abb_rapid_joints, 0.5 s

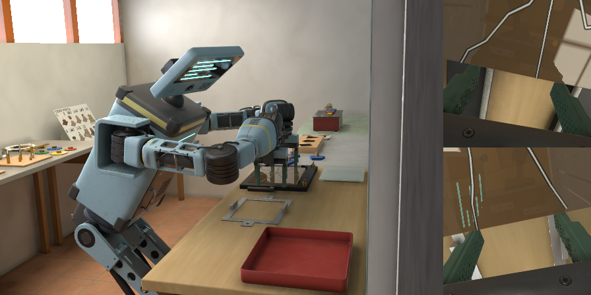R joints 115 15 -74 96 -94 102 -10, 485 -13 80, -1 4 -100, 100 0 -1, 80. L joints 116 50 -74 112 -89 100 -29, 485 237 81, 0 -3 -100, -100 0 0, 80. Torso joints 332. Base. Camera 826 -1636 533, -30 94 -19, 95 29 -4
T_ROB_R: MoveAbsJ [115.1,14.9,-74.0,96.3,-94.4,102.5,-9.7], vmax, fine, tool0;
T_ROB_R: g_MoveTo 80.0;
T_ROB_L: MoveAbsJ [115.9,50.5,-74.1,111.6,-89.0,100.3,-29.4], vmax, fine, tool0;
T_ROB_L: g_MoveTo 79.9;
Set_torso [331.9];
Set_base [0.0,0.0,0.0];

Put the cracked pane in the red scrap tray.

T_ROB_R: MoveAbsJ [114.8,14.6,-73.3,96.6,-94.5,100.8,-8.6], vmax, fine, tool0;
T_ROB_R: g_MoveTo 79.9;
T_ROB_L: MoveAbsJ [115.6,49.9,-73.5,111.7,-88.0,98.8,-28.7], vmax, fine, tool0;
Set_base [11.0,-87.7,-0.1];
